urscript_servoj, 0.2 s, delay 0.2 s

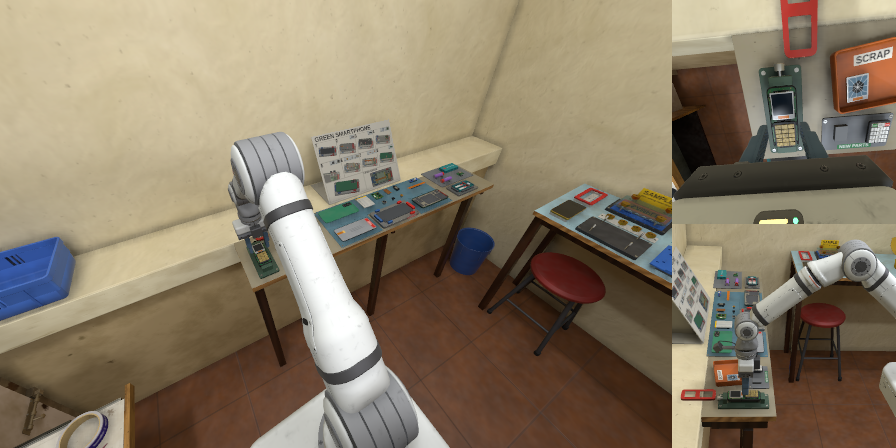R joints 2 43 88 0 49 1, 662 -27 70, 0 0 -100, -6 -100 0, 45. Torso joints 484. Camera -6 103 712, 63 -42 -65, -55 -83 0
servoj([0.0433, 0.7516, 1.5388, -0.0030, 0.8553, 0.0166])
rq_move(151)
set_torso([0.484])

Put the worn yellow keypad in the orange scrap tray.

servoj([0.0428, 0.7222, 1.6302, -0.0030, 0.7959, 0.0172])
